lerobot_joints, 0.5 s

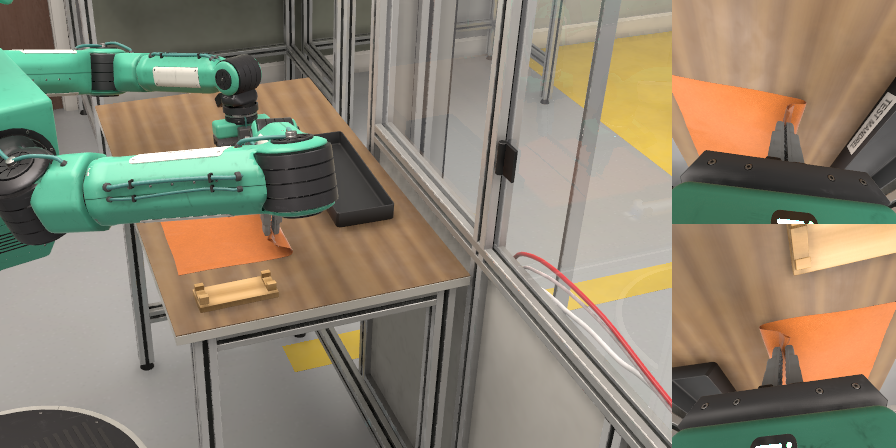R joints 110 47 -120 119 -84 58 -8, 511 -174 851, 6 20 -98, -97 25 -1, 6. L joints 70 22 -70 97 79 -94 146, 564 9 851, -5 -20 -98, 97 -26 0, 2. Torso joints 535. Base. Camera -251 -1500 1826, 48 70 -53, 83 -56 2
{"right_j1.pos": 109.6, "right_j2.pos": 46.8, "right_j3.pos": -120.2, "right_j4.pos": 118.8, "right_j5.pos": -84.3, "right_j6.pos": 58.0, "right_j7.pos": -8.3, "right_grip.pos": 5, "left_j1.pos": 70.1, "left_j2.pos": 22.1, "left_j3.pos": -69.9, "left_j4.pos": 97.2, "left_j5.pos": 79.4, "left_j6.pos": -93.9, "left_j7.pos": 145.7, "left_grip.pos": 2, "t1.pos": 535.4, "forward.pos": 0.0, "left.pos": 0.0, "turn_left.pos": 0.0}

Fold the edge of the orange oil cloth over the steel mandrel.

{"right_j1.pos": 109.3, "right_j2.pos": 46.6, "right_j3.pos": -122.5, "right_j4.pos": 123.0, "right_j5.pos": -88.3, "right_j6.pos": 55.6, "right_j7.pos": -3.2, "right_grip.pos": 4, "left_j1.pos": 67.9, "left_j2.pos": 24.1, "left_j3.pos": -70.6, "left_j4.pos": 101.9, "left_j5.pos": 78.3, "left_j6.pos": -93.1, "left_j7.pos": 148.1, "left_grip.pos": 3, "t1.pos": 535.1, "forward.pos": -0.1, "left.pos": -0.1, "turn_left.pos": 0.0}
